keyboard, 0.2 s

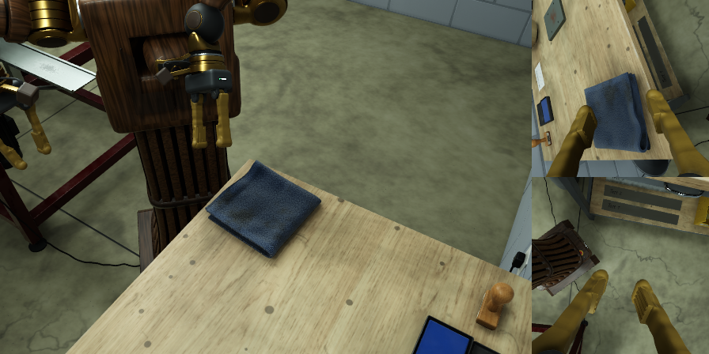R -404 541 584, 21 97 -15, -61 0 -80, 31. L -102 569 650, 5 75 -66, -68 51 53, 60. Camera 1596, 0 72 70, 100 0 0

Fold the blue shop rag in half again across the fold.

L> a2 r15 i2 j3
